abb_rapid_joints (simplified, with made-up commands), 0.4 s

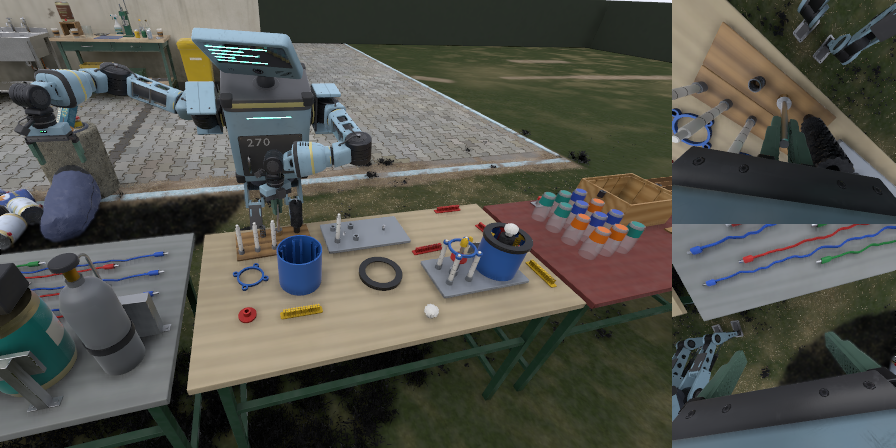R joints 67 119 -52 87 109 -90 -25, 223 -709 329, 0 0 -100, 0 -100 0, 110. L joints 104 13 -98 111 -99 83 -53, 358 -7 129, 0 -1 -100, -48 88 0, 11. Torso joints 459. Base. Camera 1403 -49 833, -78 21 -59, 23 97 4
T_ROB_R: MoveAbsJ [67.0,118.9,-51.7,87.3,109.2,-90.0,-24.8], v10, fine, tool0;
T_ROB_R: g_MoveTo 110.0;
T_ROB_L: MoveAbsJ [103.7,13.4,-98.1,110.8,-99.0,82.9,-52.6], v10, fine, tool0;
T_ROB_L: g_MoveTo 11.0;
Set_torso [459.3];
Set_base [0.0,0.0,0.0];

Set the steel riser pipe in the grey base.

T_ROB_L: MoveAbsJ [106.3,13.7,-95.4,112.2,-95.6,85.2,-52.2], v80, fine, tool0;
T_ROB_L: g_MoveTo 0.0;
